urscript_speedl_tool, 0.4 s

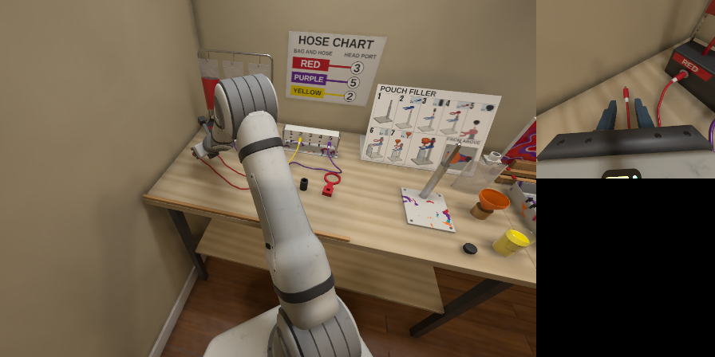R -272 589 759, -56 64 53, 69 -1 73, 32. Base. Camera 649, 0 70 71, 100 0 0

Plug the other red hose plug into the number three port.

speedl(in_tool([0.002, 0.003, 0.078, 0.03, 0.00, -0.03]), a=5)
rq_move(182)
set_base([0.000, 0.000, 0.000])
